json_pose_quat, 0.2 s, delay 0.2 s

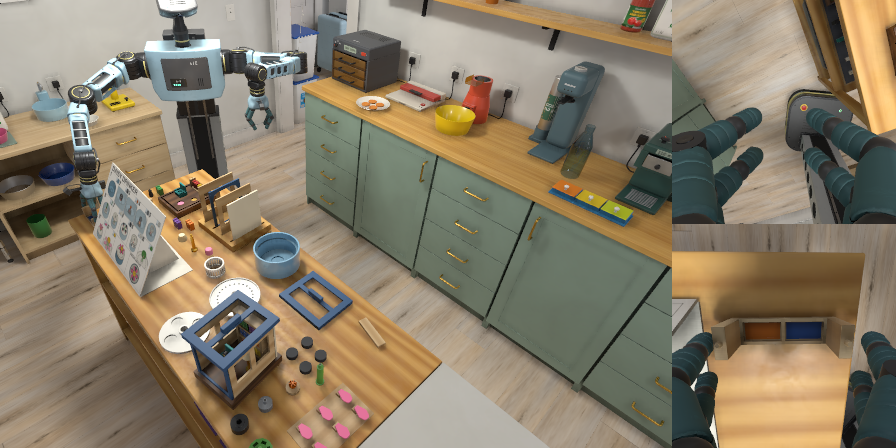R 585 -400 44, 7 -13 -99, -86 -51 1, 112, tips 19 -61 131, 19 68 130, -19 66 131, -19 -66 131. L 416 283 279, 0 0 -100, 9 -100 0, 33, tips 19 25 131, 19 -25 131, -19 -26 131, -19 26 131. Base. Camera 2093 180 1100, -75 20 -63, 23 97 4
{"right": {"position": [0.585, -0.400, 0.044], "rotation": [0.040, 0.866, -0.494, 0.061], "gripper": 0.112, "thumb": [0.019, -0.061, 0.131], "index": [0.019, 0.068, 0.130], "middle": [-0.019, 0.066, 0.131], "ring": [-0.019, -0.066, 0.131]}, "left": {"position": [0.416, 0.283, 0.279], "rotation": [0.002, 0.999, 0.045, 0.000], "gripper": 0.033, "thumb": [0.019, 0.025, 0.131], "index": [0.019, -0.025, 0.131], "middle": [-0.019, -0.026, 0.131], "ring": [-0.019, 0.026, 0.131]}, "base": [0.000, 0.000, 0.000]}

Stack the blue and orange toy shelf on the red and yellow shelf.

{"right": {"gripper": 0.100, "thumb": [0.019, -0.056, 0.131], "index": [0.019, 0.060, 0.131]}, "left": {"gripper": 0.034, "middle": [-0.019, -0.025, 0.131], "ring": [-0.019, 0.025, 0.131]}}
